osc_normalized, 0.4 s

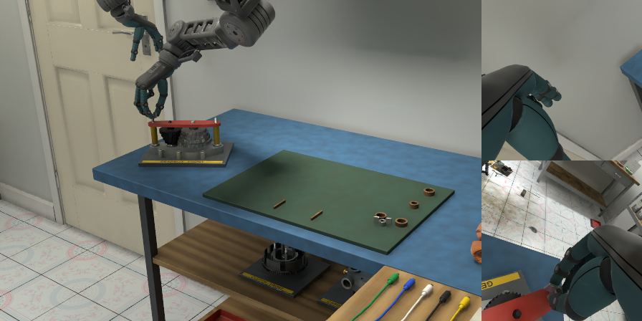R 131 165 930, -6 3 -100, -99 9 6, 7, tips 15 37 123, 24 59 125, 6 59 125, -10 43 55. L 300 491 1012, 1 0 -100, -99 -17 -1, 96, tips 15 12 123, 21 -106 124, 4 -106 125, -13 -107 122. Base. Camera -648 -1366 1473, 53 76 -38, 81 -59 -5

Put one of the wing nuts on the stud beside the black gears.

[0.006, -0.001, -0.054, -0.002, 0.003, -0.193, 1.00, 0.006, 0.009, -0.004, 0.000, 0.000, 0.000, 0.000, 0.000, 0.000, 0.000, 0.000, 0.000, 0.000, 0.000, 0.000, 0.000, 0.000, 0.000, -1.00, 0.000, 0.000, 0.000, 0.000, 0.000, 0.000, 0.000, 0.000, 0.000, 0.000, 0.000, 0.000, 0.000, 0.000, 0.000]
